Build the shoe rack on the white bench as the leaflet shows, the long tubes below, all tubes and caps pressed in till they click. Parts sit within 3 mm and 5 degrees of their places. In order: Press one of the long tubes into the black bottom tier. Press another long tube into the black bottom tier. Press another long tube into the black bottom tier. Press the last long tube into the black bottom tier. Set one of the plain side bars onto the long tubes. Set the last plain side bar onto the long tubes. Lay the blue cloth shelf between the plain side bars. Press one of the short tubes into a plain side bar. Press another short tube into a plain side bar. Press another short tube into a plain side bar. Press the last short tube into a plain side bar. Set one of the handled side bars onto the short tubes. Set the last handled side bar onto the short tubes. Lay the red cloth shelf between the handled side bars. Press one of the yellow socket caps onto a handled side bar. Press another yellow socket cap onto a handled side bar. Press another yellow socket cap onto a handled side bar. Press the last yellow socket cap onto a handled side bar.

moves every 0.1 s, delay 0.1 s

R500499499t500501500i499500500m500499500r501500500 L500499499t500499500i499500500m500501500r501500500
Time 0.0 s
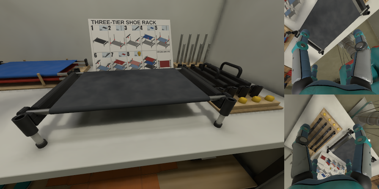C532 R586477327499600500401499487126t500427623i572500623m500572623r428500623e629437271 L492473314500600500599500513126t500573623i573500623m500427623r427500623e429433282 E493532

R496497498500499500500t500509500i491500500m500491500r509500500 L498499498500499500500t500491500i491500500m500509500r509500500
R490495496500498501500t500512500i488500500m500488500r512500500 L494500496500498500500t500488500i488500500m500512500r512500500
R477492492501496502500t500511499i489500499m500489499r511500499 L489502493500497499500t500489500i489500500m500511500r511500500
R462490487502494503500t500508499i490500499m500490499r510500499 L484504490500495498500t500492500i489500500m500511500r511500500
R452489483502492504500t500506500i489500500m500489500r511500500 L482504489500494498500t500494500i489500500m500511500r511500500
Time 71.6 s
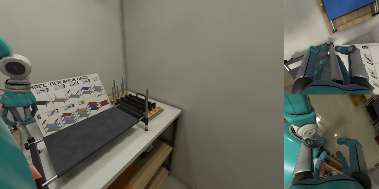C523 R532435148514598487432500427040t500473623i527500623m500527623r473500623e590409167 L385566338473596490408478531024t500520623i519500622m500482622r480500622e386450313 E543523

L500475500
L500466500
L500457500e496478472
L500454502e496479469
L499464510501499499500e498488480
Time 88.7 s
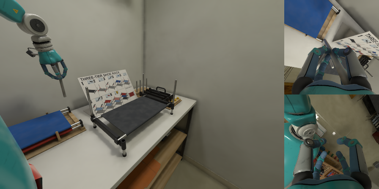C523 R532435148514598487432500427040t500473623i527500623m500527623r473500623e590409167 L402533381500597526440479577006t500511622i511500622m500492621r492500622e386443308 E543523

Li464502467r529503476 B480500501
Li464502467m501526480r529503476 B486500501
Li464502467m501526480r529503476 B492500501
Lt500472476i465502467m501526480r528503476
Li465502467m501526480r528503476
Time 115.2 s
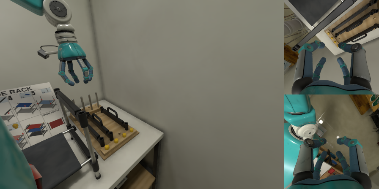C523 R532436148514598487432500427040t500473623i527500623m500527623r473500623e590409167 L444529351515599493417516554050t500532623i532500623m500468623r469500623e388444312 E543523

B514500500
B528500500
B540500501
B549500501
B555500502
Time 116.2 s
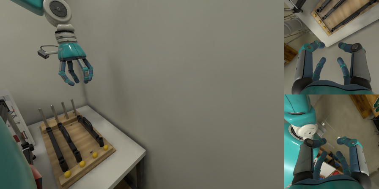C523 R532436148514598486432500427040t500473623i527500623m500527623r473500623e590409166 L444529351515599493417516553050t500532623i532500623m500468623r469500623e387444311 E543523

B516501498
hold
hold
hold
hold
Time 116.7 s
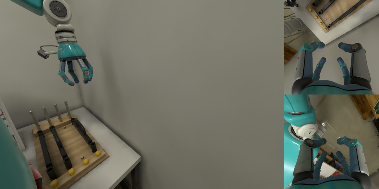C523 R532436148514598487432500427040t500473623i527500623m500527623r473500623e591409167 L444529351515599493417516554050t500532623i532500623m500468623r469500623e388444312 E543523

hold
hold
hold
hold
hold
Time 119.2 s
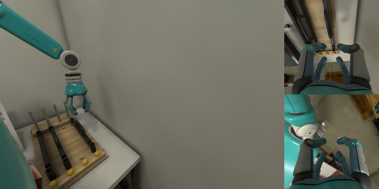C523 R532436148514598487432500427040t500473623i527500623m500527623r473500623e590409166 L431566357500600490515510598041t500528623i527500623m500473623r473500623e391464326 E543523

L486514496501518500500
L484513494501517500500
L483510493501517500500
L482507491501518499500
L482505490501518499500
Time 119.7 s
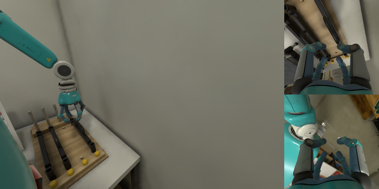C523 R532436148514598487432500427040t500473623i527500623m500527623r473500623e590409166 L423575355498600493547507588041t500528623i527500623m500473623r473500623e391466326 E543523

L482504488501518500500
L482502487501518500500
L482501487501518499500
L482500487501518499500
L482500487501518499500
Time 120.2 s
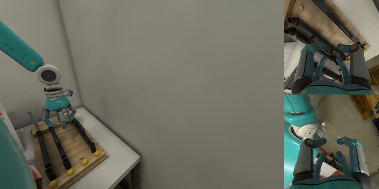C523 R532436148514598487432500427040t500473623i527500623m500527623r473500623e590409166 L412577348497600496576505565041t500528623i527500623m500473623r473500623e388461322 E543523

L482500487501518499500
L482500486501518499500
L483499486501518499500
L483500486500517499500
L483501486500517499500
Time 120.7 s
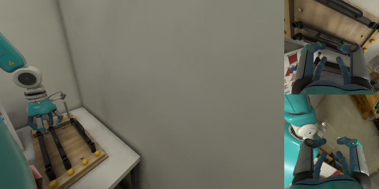C523 R532436148514598487432500427040t500473623i527500623m500527623r473500623e590409166 L402578341498600499594502535041t500528623i527500623m500473623r473500623e388456320 E543523

L484503487501517499500
L487505489501516499500
L491507492500513499500
L495509495500508500500
L498510498500504500500
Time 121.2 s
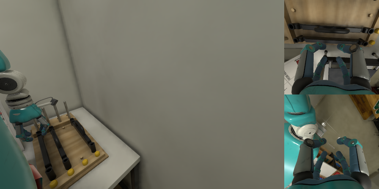C523 R532436148514598487432500427040t500473623i527500623m500527623r473500623e590409167 L395581335500600500600500508041t500528623i527500623m500473623r473500623e387458320 E543523

L499506500
L500502500
L500500500500500500500
L500499500
hold
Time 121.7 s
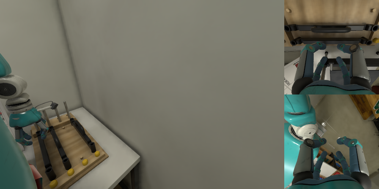C523 R532436148514598487432500427040t500473623i527500623m500527623r473500623e590409167 L395584335500600500600500505041t500528623i527500623m500473623r473500623e387460320 E543523

hold
L500504501
L499512501
L499523501
L500530500
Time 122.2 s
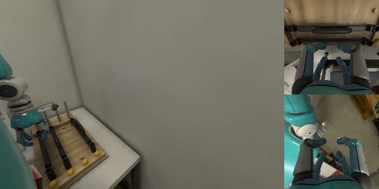C523 R532436148514598487432500427040t500473623i527500623m500527623r473500623e590409167 L395587335500600500600500505041t500528623i527500623m500473623r473500623e386465322 E543523

L500529500
L500523500
L500515500e503516505
L500509500e503510504
hold
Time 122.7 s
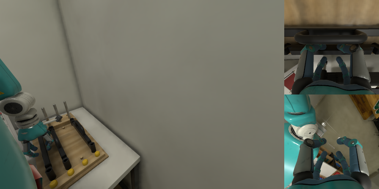C523 R532436148514598487432500427040t500473623i527500623m500527623r473500623e591409167 L395600335500600500600500505041t500528623i527500623m500473623r473500623e386476324 E543523

hold
hold
hold
Lt500496500i496500500m500504500r504500500
Lt500489500i489500500m500511500r510500500
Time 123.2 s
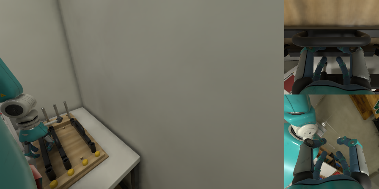C523 R532436148514598487432500427040t500473623i527500623m500527623r473500623e591409166 L395601335500600500600500505041t500527623i527500623m500473623r473500623e387477324 E543523

Lt500489496i484500494m500516494r516500494
Lt500498500i498500500m500503500r502500500
Lt500496499i494500498m500506498r506500498
Lt500480490i473500485m500527484r526500485
Lt500467476i458500463m500542462r542500463
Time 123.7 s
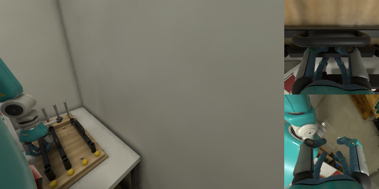C523 R532436148514598487432500427040t500473623i527500623m500527623r473500623e591409166 L395601335500600500600500505024t500519623i519500622m500481622r481500622e387477324 E543523

Lt500465469i456500453m500544452r544500453
Lt500468473i457500457m500543457r542500458
Lt500470475i458500460m500542459r541500460
Lt500471477i459500462m500541461r540500462
Lt500471478r540500463
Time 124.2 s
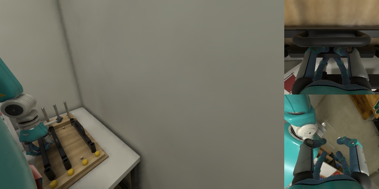C523 R532436148514598487432500427040t500473623i527500623m500527623r473500623e591409166 L395601335500600500600500505020t500516621i518500622m500483622r483500622e387477324 E543523

Li460500463m500541462
L500498500
L500492500t500472478m500540463r539500464
L500485500
L500474499
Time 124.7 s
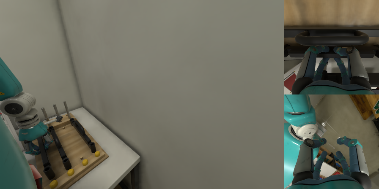C523 R532436148514598487432500427040t500473623i527500623m500527623r473500623e591409166 L395599336500600500600500505020t500516621i518500622m500483622r483500621e387476324 E543523

L501464500
L504455502
L508450503
L512449504
L515449506
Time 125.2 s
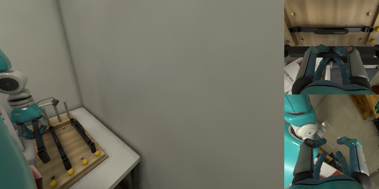C523 R532436148514598487432500427040t500473623i527500623m500527623r473500623e591409166 L397577336500600500600500505020t500516621i518500622m500483622r483500621e387457319 E543523

L518450507
L521451508499500500500
L523452510
L525454510e501480478
L527455511
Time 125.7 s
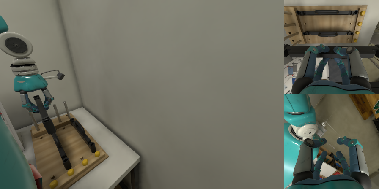C523 R532436148514598487432500427040t500473623i527500623m500527623r473500623e591409166 L408551341500600499600500505020t500516621i518500622m500483622r483500621e390437308 E543523

L528456512499500500500
L529457512
L529459512499500499500t500472479
L526466510
L521474509
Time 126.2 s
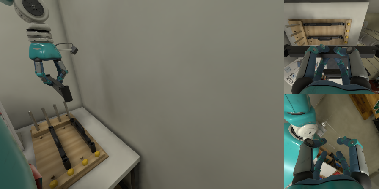C523 R532436148514598487432500427040t500473623i527500623m500527623r473500623e590409167 L425526347501600498600499505020t500516621i518500622m500483622r483500621e390431300 E543523

L511486505
L503495502
L500499500
hold
hold
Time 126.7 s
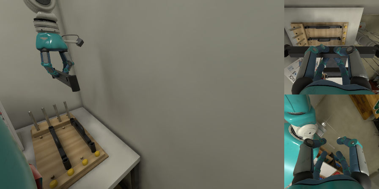C523 R532436148514598487432500427040t500473623i527500623m500527623r473500623e590409167 L428522349501600498600499505020t500516621i518500622m500483622r483500621e390431301 E543523

Lt500473480r539500465
hold
L499500500
hold
hold
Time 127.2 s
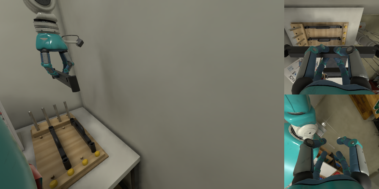C523 R532436148514598487432500427040t500473623i527500623m500527623r473500623e590409166 L428523349501600498600499505020t500516621i518500622m500483622r483500621e390431301 E543523

hold
B499500500
B494500500
B488500500
B482500500
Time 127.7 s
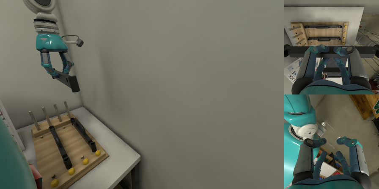C523 R532436148514598486432500427040t500473623i527500623m500527623r473500623e590409166 L428523349501600497600499505020t500516621i518500622m500483622r483500621e390431301 E543523

B475500500
B469500500
B464500501
B458500501
B453500501
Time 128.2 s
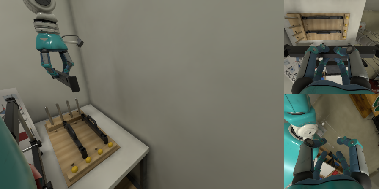C523 R532436148514598487432500427040t500473623i527500623m500527623r473500623e592409168 L428523349501600498600499505020t500516621i518500622m500483622r483500621e392431303 E543523

B448500501
B444500501
B439500502
B436500502
B433500502
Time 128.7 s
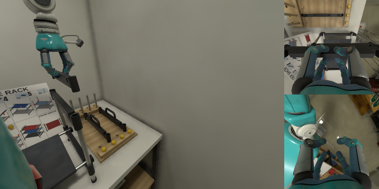C523 R532436148514598487432500427040t500473623i527500623m500527623r473500623e590409166 L428523349501600498600499505020t500516621i518500622m500483622r483500621e390431301 E543523

B431500502
B430500502
B429499502
B427499502
B428500500
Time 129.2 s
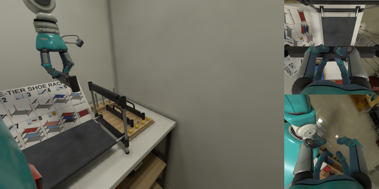C523 R532436148514598487432500427040t500473623i527500623m500527623r473500623e593409169 L428523349501600498600499505020t500516621i518500622m500483622r483500621e393431304 E543523

B428500499
B429500499
B431500500
B434500500
B436500500
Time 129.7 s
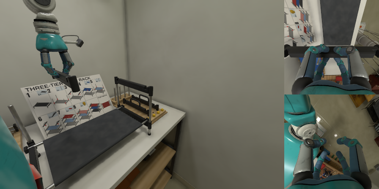C523 R532436148514598487432500427040t500473623i527500623m500527623r473500623e593409169 L428523349501600498600499505020t500516621i518500622m500483622r483500621e393431304 E543523

B439500500
B444500500
Lt500473481i460499463m501540462r539499465 B449500501
B452500501
B458500501
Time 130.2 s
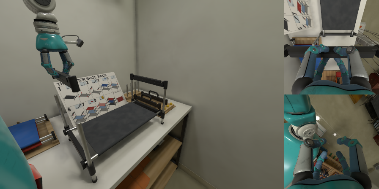C523 R532436148514598487432500427040t500473623i527500623m500527623r473500623e590409166 L428523349501600498600499505020t500516621i518500622m500483622r483500621e390431301 E543523

B464500501
B469500501
B476500501
B482500501
B488500501
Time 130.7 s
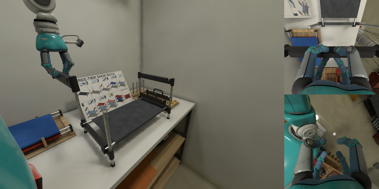C523 R532436148514598487432500427040t500473623i527500623m500527623r473500623e591409167 L428523349501600498600499505020t500516621i518500622m500483622r483500622e391431301 E543523

hold
hold
hold
hold
Li460499463m501540462r539499465
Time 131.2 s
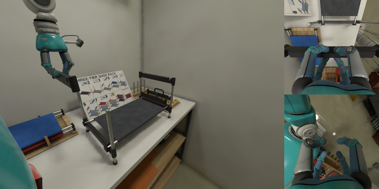C523 R532436148514598487432500427040t500473623i527500623m500527623r473500623e590409166 L428523349501600498600499505020t500516621i518500622m500483622r483500622e390431301 E543523

Li460499463m501540462r539499465
Li460499463m501540462r539499465
L501499500i460499463m501540462r539499465
Lt500474482i460499463m501540462r539499465
Li460499463m501540462r539499465
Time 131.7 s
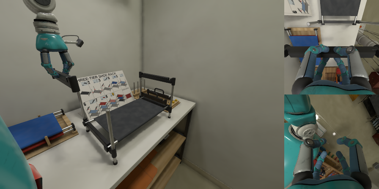C523 R532436148514598487432500427040t500473623i527500623m500527623r473500623e590409166 L428523349501600498600499505020t500516621i518500622m500483622r483500622e390431301 E543523

Li460499463m501540462r539499465
L506501501i460499463m501540462r539499465
L516503504i460499463m501540462r539499465
L526504505501500500500i460499463m501540462r539499465
L534503504i460499463m501540462r539499465
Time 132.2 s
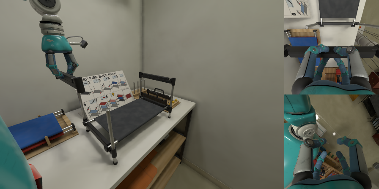C523 R532436148514598487432500427040t500473623i527500623m500527623r473500623e590409167 L433524350501600498600499505020t500516621i518500622m500483622r483500622e391433304 E543523

L535502501501500501500i460499463m501540462r539499465
L531501498502500500500i460499463m501540462r539499465
L522505497i460499463m501540462r539499465
L512510498i460499463m501540462r539499465
L504513499i460499463m501540462r539498465
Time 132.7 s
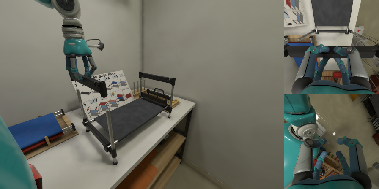C523 R532436148514598487432500427040t500473623i527500623m500527623r473500623e590409167 L449528350500600500600500505020t500516621i518500622m500483622r483500622e391445317 E543523

L501512499i460499463m501540462r539498465
L500507499i460499463m501540462r539498465
L500502499i460499463m501540462r539498465
Li460499463m501540462r539498465
L499499500i460499463m501540462r539498465
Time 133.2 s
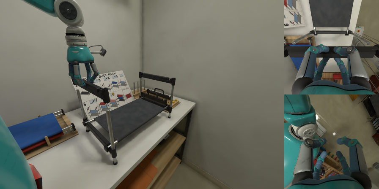C523 R532436148514598487432500427040t500473623i527500623m500527623r473500623e590409166 L449532349500600500600500505020t500516621i518500622m500483622r483500622e391447318 E543523

Li460498463m501540462r539498465
L500499500500500501500i460498463m501540462r539498465
Li460498463m501540462r539498465
Li460498463m501540462r539498465
Li460498463m501540462r539498465
